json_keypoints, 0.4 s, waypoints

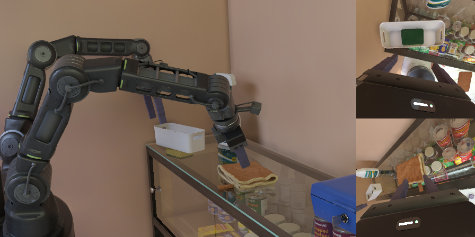R 614 -295 106, 45 46 -77, -6 -84 -54, 49. L 558 265 130, 19 0 -98, 1 -100 0, 110. Camera -10 -1569 490, 33 93 -19, 94 -34 -6
{"right": {"points": [559.5, -349.5, 197.5, 615.7, -265.9, 123.9, 611.7, -323.7, 87.2]}, "left": {"points": [535.3, 264.9, 247.5, 558.2, 199.7, 129.8, 557.4, 329.7, 129.5]}}

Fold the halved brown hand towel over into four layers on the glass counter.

{"right": {"points": [506.1, -324.4, 234.2, 559.7, -234.5, 148.0, 555.1, -355.6, 111.6]}, "left": {"points": [535.3, 265.0, 247.5, 558.2, 199.8, 129.9, 557.4, 329.8, 129.4]}}
